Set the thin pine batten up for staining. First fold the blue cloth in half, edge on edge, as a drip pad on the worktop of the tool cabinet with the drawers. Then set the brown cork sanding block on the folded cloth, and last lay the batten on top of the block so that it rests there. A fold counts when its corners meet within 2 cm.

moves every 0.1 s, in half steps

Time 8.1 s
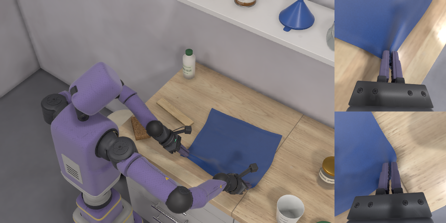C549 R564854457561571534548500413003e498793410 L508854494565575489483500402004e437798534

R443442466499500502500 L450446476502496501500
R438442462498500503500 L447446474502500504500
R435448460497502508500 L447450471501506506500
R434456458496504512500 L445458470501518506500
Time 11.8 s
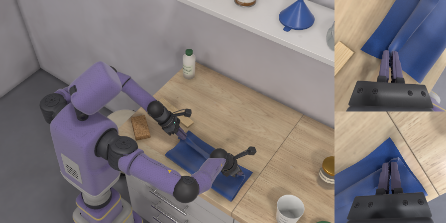C549 R558851470548585522541500409003e504790418 L507851513560579487478500402004e432790541

R507514508 L502516507
R499502502 L497502500
hold
hold
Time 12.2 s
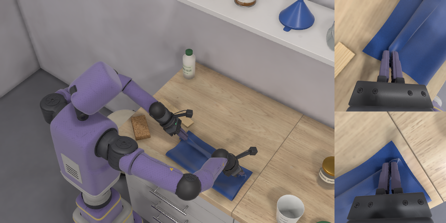C549 R559853471548585522541500409003e505790419 L508853514560579487479500402004e432791541

hold
L496500499500498500500
hold
hold
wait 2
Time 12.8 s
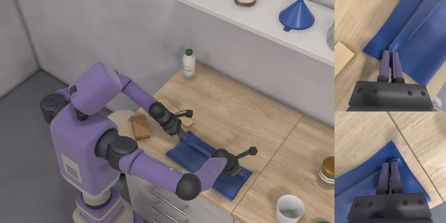C549 R559853471548585522541500409003e505790419 L508853514560579488480500402004e432792541

hold
hold
R499504502 L499504502501498498500
R500508503500498500500 L501508506500496497500
L501506506498496499500
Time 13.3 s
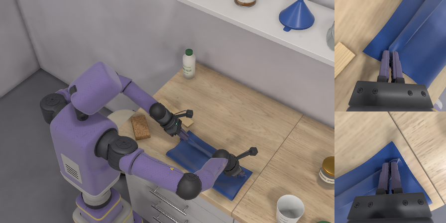C549 R560854472548585522542500409003e505791420 L509854515561578488481500402004e433793540

hold
hold
hold
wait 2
R497498500501500498533 L496498499502500501533
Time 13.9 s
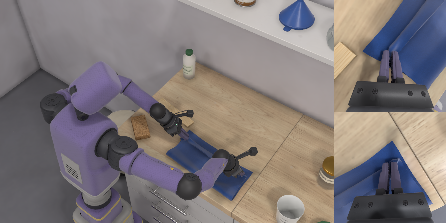C549 R560854472548585522542500409003e505791420 L509855515561579489482500402004e433793540

R497496500501502498500 L494496498
R496494499 L494494498
R496490499 L496492499
R496480499 L496482499
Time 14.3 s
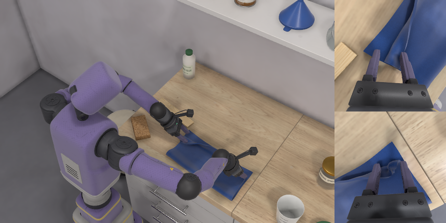C549 R560853472548585522541500409036e505791420 L509853515560579489482500402037e433792540

R494468501 L494468498
R489448494 L489448491
R485434486 L484434485
R485438486 L484438485
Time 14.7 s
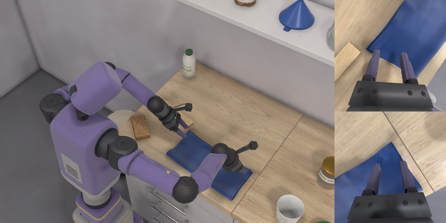C549 R558841470548585522541500409036e502788416 L507842513561579489482501402037e431785542

R487454490 L487454487
R492476494 L492476494
hold
R497498500
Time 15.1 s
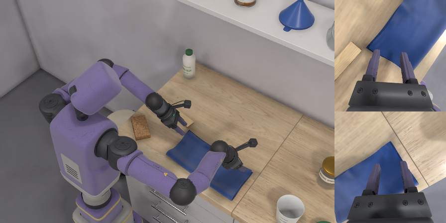C549 R557837469548585522541500409036e501787414 L506837512560579489482501402037e430781542

hold
R494496501500500500531 L494496501
R484494508500504503500 L490492510499496502500
R468492518502512507500 L484486523498490503500
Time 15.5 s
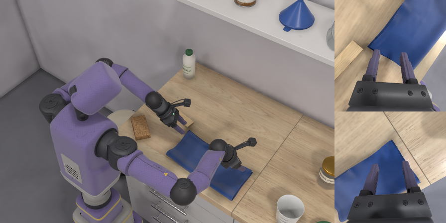C549 R555836470547585521539502408050e501787414 L505836514560580490484500401037e430780543

R446490534506524512500 L474476546498482506500
R423488549509534517500 L464468569498476509500
R409486558510542520500 L459460582497470510500
R401484562508546522500 L457456588497466510500e460470519
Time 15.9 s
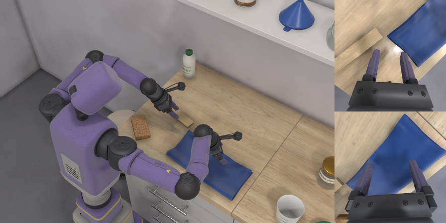C549 R539834481541590515511511401067e504788419 L498829530556583500504497400037e422775548

R397486564508548522500 L454456591500464510500e461468515
R397488564508548522500 L454458591501464508500e459474514
R397490564507550521500e532498593 L454460591501464506500e463480512
R397494564505550519500e524496605 L456464592501464506500
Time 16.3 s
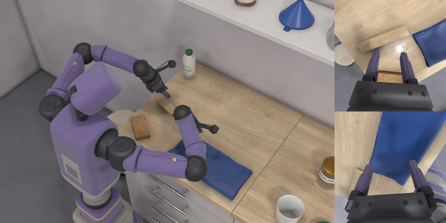C549 R517831496531595506472516405067e511789435 L489820550549586514531497405037e411769552

R397500564502550517500e516500613 L455468594502462504500
R394506564502552517500 L453472593503462502500
R394512564501552516500 L454476591503462502500
R395516563499552514500e480504614 L454480591504462501500
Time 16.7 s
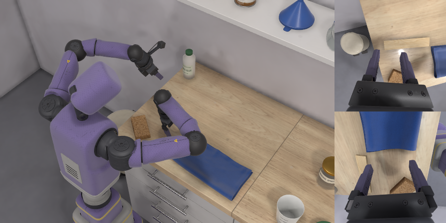C549 R494833510521598496436511424067e512790460 L479814571542587527556499417037e404767554

R397518564499552514500e468500609 L456484592506464499500
R397520564499552512500e457508604 L454488591507464498500
R398522563497552510500e447518598 L454488591506464495500
R401522559495550509500e438520589 L455488587506466495500
